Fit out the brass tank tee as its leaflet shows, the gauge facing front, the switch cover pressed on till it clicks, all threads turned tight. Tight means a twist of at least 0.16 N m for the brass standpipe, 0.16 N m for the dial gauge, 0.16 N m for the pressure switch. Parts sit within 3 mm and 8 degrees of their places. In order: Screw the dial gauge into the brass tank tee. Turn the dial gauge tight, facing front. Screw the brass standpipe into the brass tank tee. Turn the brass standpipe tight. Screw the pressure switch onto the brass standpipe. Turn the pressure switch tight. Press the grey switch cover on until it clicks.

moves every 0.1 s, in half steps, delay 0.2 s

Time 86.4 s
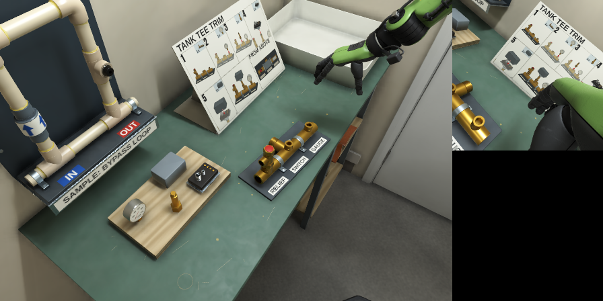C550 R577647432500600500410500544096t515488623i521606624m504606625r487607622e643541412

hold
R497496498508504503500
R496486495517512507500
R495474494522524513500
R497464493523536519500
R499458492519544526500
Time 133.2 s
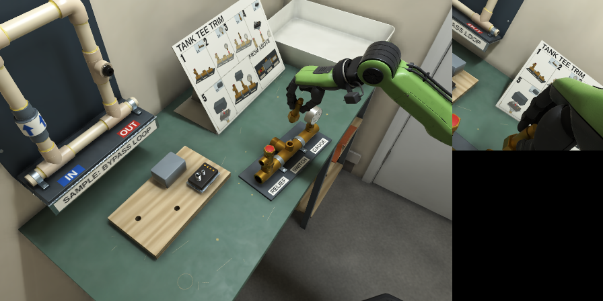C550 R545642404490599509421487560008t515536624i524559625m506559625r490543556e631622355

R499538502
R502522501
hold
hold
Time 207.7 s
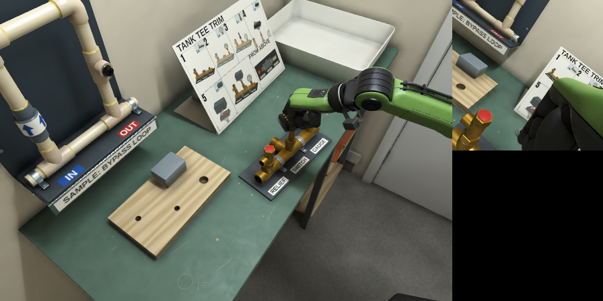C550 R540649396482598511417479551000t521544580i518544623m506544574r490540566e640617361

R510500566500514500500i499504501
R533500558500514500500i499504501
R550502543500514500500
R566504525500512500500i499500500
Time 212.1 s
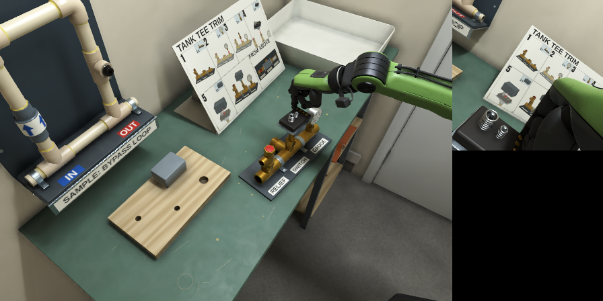C550 R546649415484598514426479564000t521544580i517550625m506544574r490540566e644614371

R502494494i502487495
R490474497
R484444498502500501500
R502408494509500511500i502490496
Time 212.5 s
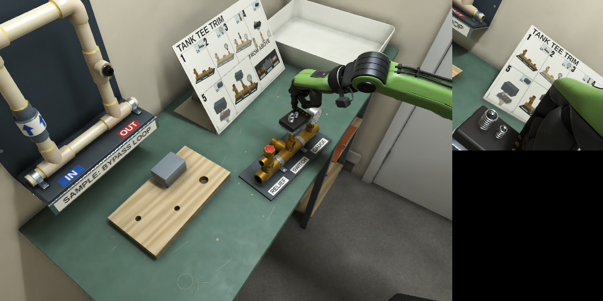C550 R546649415484598514426479564000t521544580i517549625m506544574r490540566e644614371

R529398486517494524500i500502501
R561420472524482535500i499505502
R578450460527468539500i499505502
R578474452523462533500
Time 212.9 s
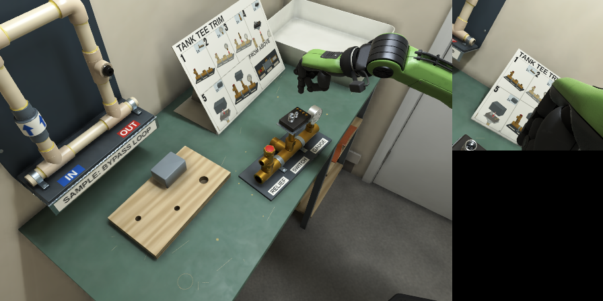C550 R548631413473594521428466560000t521544580i519543623m506544574r490540566e647613374

R561486455515464523500i500502501
R532496469508478513500
R509502487502490504500
hold
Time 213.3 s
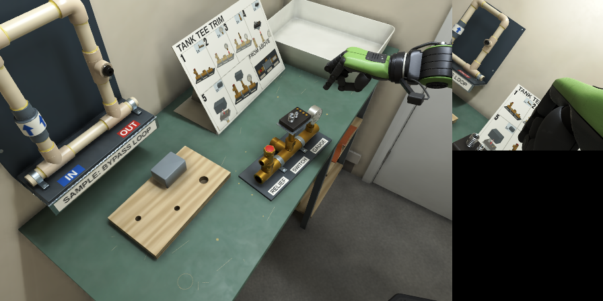C550 R561625405449582525426443535000t521544580i518547624m506544574r490540566e675612382

hold
hold
hold
R501500498
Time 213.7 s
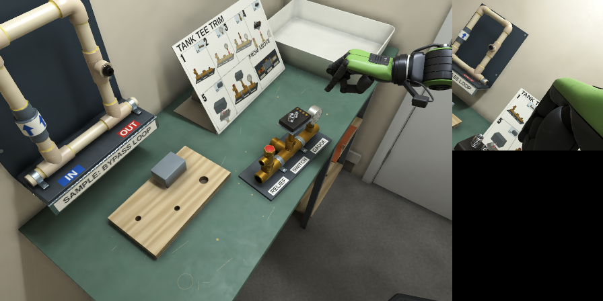C550 R561625404448582524425443534000t521544580i518547624m506544574r490540566e678610383

R501500498
hold
hold
Ri499502501
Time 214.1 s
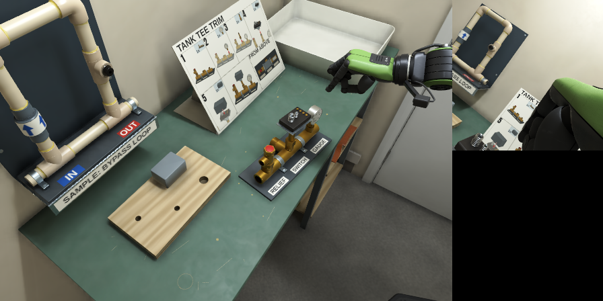C550 R562625404448582524425443534000t521544580i518547624m506544574r490540566e679610383

Rt500500510i499512503m500500506
Rt498488533i500532504m499508527
Rt495462543i501548501m499534546
Rt495449533i504544498m500558543
Rt497456513i506530496m501547525
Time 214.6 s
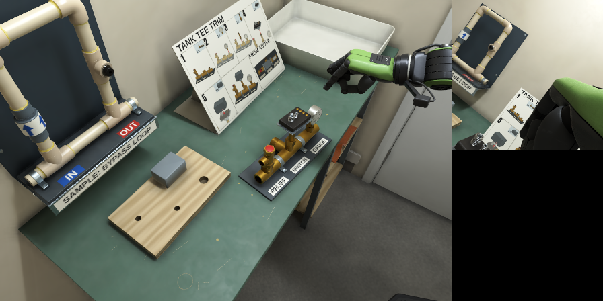C550 R562625404448582524425443534000t520544592i517559627m506544583r490540566e679610383

Rt499475499i503513497m501530505
Rt500490497i503505498m501514499
Ri502502500
hold
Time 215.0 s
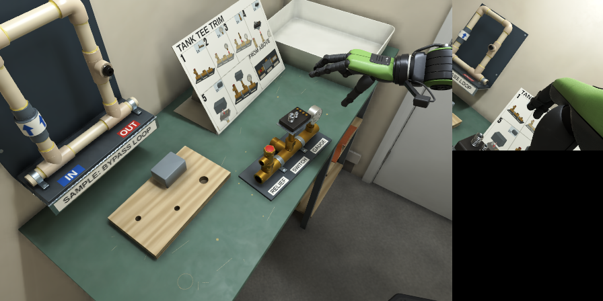C550 R562625404448582524425443534094t516492624i522604625m506598626r490540566e679610383

B500500502
B502500509
B504500521
B506500531
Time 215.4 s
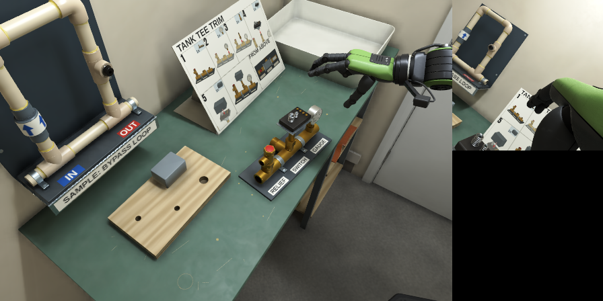C550 R562625404448582524425443534096t516488623i524606624m506606625r490540566e679610383

R495502497500500500500 B508500540
B510500550
B511501558
R498500499 B512501565
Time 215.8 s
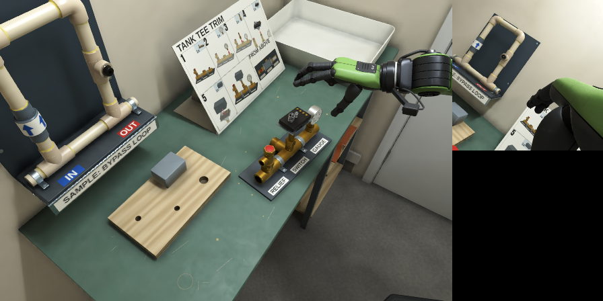C550 R550625394446582519423443527096t516488623i524606624m506606625r490540566e668610383

B513501571
R498500496 B514501576
B514501580
B515501582
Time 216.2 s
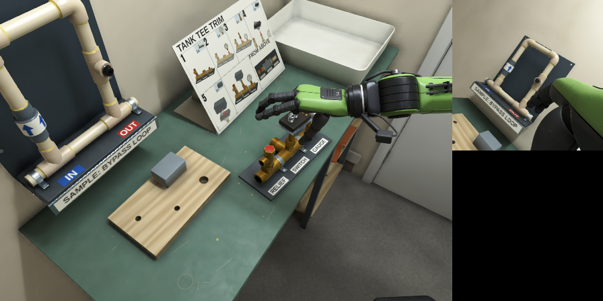C550 R527626368443582509419443512096t516488623i524606624m506606625r490540566e645610380

B515501583
B514501581
B514501579
B513501575
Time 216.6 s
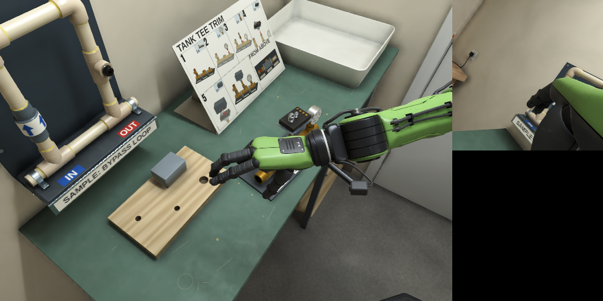C550 R505626330443582495418443493096t516488623i524606624m506606625r490540566e617611369

B512501570
B511501563
R502498501 B510501556
B508501546
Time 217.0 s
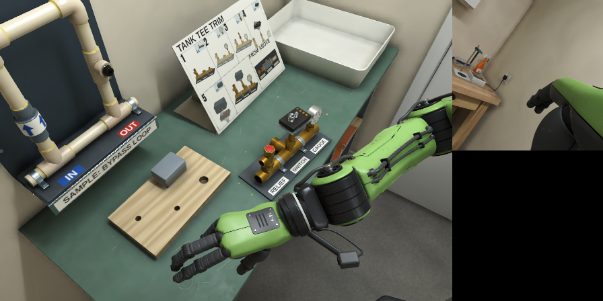C550 R493626293445582483422443475096t516488623i524606624m506606625r490540566e595611355

R500498503 B505501536
R502498504 B504501525
B502501515
R502500504 B503501502
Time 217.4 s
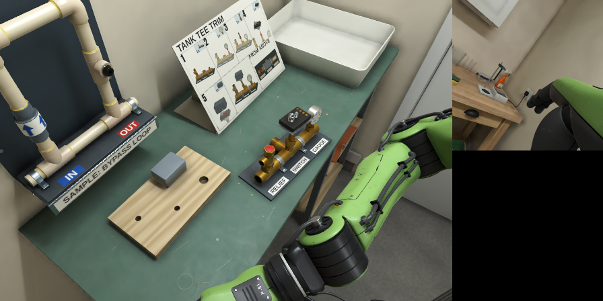C550 R490626268448582476426443465096t516488623i524606624m506606625r490540566e582611343

B511501487
R499500502 B524500469
R494502498 B537499448
R491506499 B547497430
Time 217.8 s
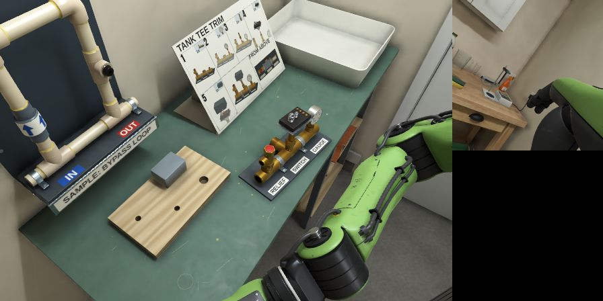C550 R490625264448582475427443464096t516488623i524606624m506606625r490540566e579610341

B554496421
B557495417
B557495419
B554495424
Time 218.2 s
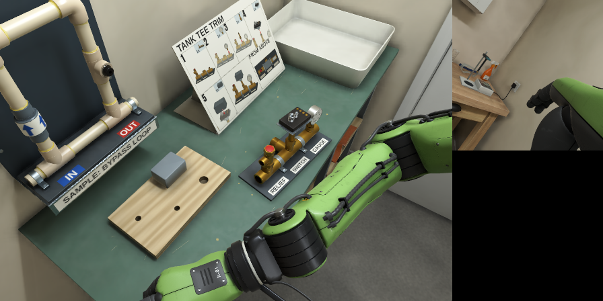C550 R474625280445582483422443475096t516488623i524606624m506606625r490540566e575610343

B547496434
B538497448
B526497465
R504496501 B512498482
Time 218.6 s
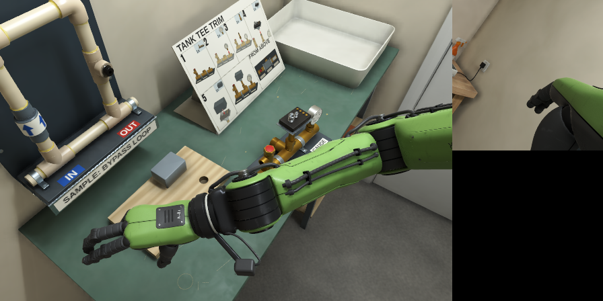C550 R459626304443582494418443492096t516488623i524606624m506606625r490540566e571610346

R506496499
R505494496
hold
hold
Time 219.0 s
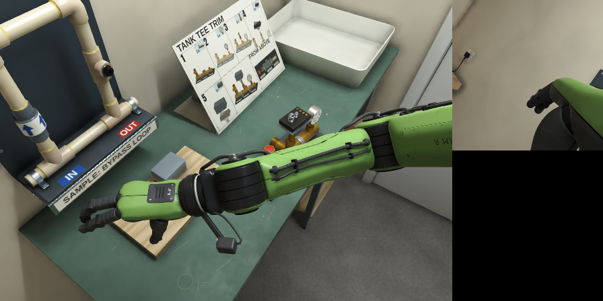C550 R456626313443582498418443497096t516488623i524606624m506606625r490540566e571610347

hold
hold
hold
hold
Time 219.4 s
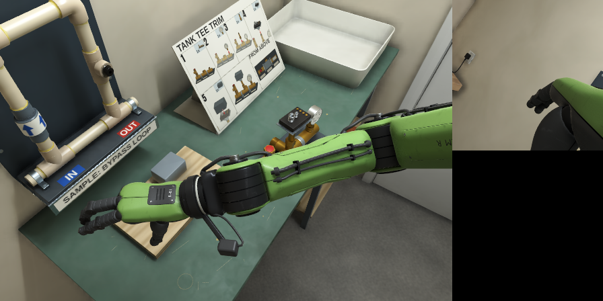C550 R456625312443582498418443497096t516488623i524606624m506606625r490540566e570610346

hold
hold
R499504529505504496500t499506501i500495501m500497500 B500500500
R501508560510508493500t499511502i500491501m500489500
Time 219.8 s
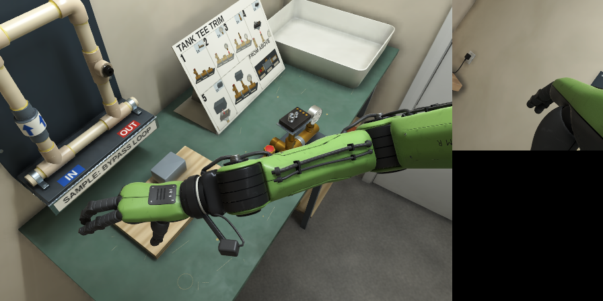C550 R457625312443582498418443497096t516488623i524606624m506606625r490540566e570610346

R504514591514516488500m500488500
R503522610514522483500t500507501i500494500m500495500
R501532623511530481500t500501500i500499500
R498538626506536482500t500510501i500495501m500496500r500500499
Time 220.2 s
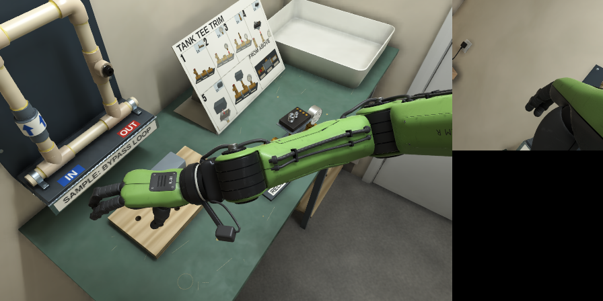C550 R457627323447585506415447498086t515497624i524598625m506597625r490540566e570604353

R498544626500542483500t500501500i500497500m500496500r500500501
R498550626495548487500t500510501i500494501m500495500r500500499
R500556625489552487500t500497499i500500499m500499500r500500501
R500562620485554490500i500501500m500501500
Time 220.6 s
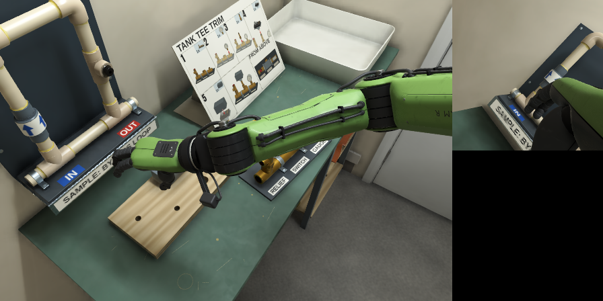C550 R458635349461590521411458518075t515504625i524593626m506594625r490540565e569597359

R499568612481554492500m500501500
R500572600480552493500
R502572577483538496500
R503568554488522496500
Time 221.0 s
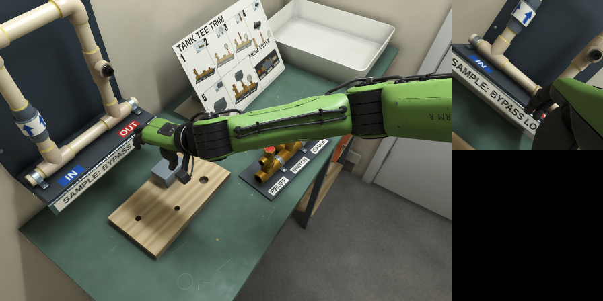C550 R459649374477595523422468553077t515501624i524593625m506593625r490540566e563599355

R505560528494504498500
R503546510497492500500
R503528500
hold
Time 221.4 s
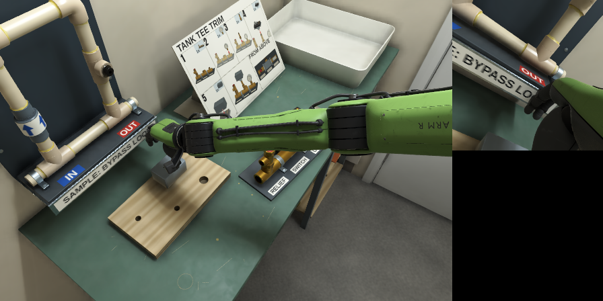C550 R459664386483597517432476569078t515501624i524593626m506593625r490540566e555602348

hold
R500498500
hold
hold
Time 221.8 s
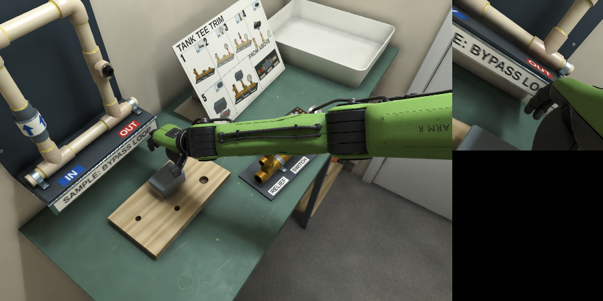C550 R460667386482597516430476567078t515501624i524593626m506593625r490540566e555603347

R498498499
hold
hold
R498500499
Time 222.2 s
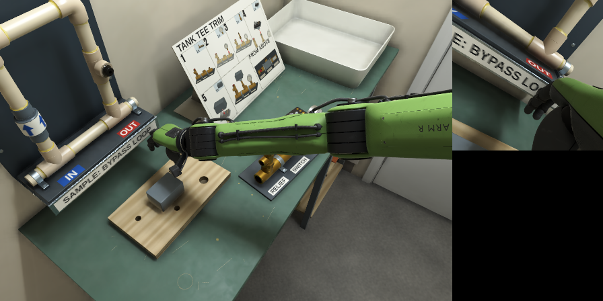C550 R460667386482597517430476567078t515501624i524593626m506593625r490540566e555603347

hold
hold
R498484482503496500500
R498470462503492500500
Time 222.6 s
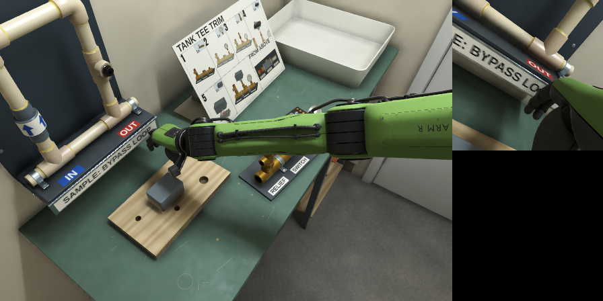C550 R459667386482597517430476567078t515501624i524593626m506593625r490540566e554603347

R499468440503488500500
R501478430500488500500
R500496434497488500500
R500514448497488500500
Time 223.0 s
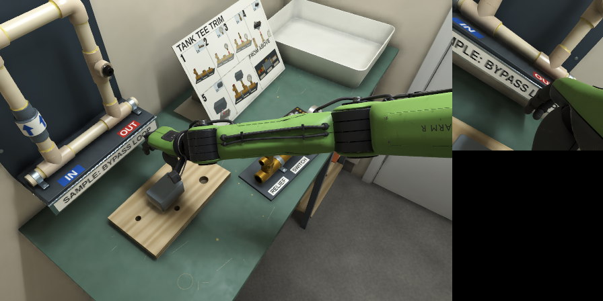C550 R459662378482597517426475562078t515501624i524593626m506593625r490540566e558603349

R499530470498488499500
R499534487498490499500
R500524497500494500500
hold
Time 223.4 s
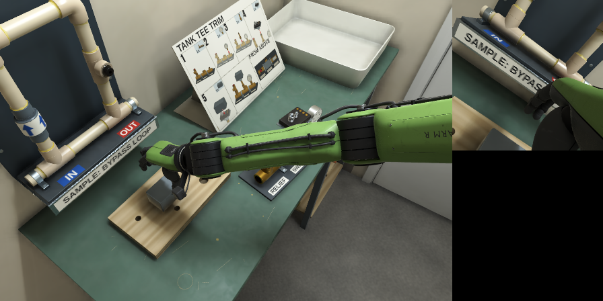C550 R459665369481597514421476556078t515501624i524593626m506593625r490540566e560606347

hold
hold
R503516500500496500500t500498500i500502500m500502500
R506534499500492500500
R504546501500490500500i500501500
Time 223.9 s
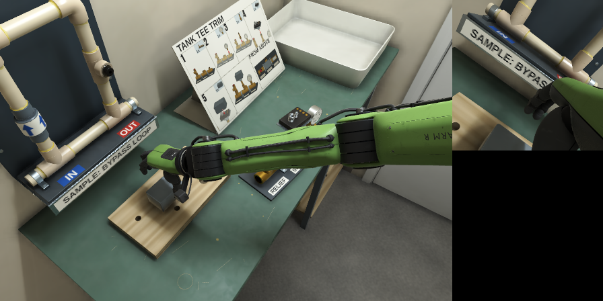C550 R459667369480597514420476555078t515501624i524593626m506593625r490540566e560607346

R500544500499490502500t500504500i500496500m500496500
R501538498500492500500m500495500
R501528498500494500500t500502500i500499500m500499500
R500514500t501510501i500497500m500496500r500500499
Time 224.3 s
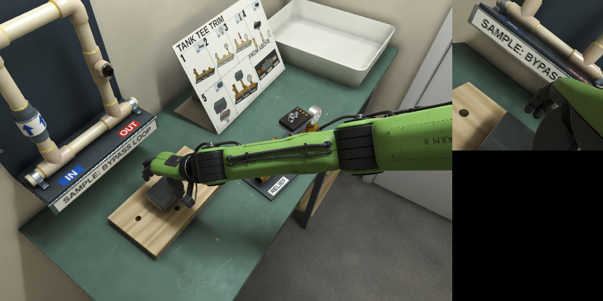C550 R459675368479597512417476550080t515499624i524594626m506594625r490540566e559609343

Rt500501500i500499500m500499500r500499500
hold
Rt500501500i500497500m500496500
Rt500504500i500496500m500495500
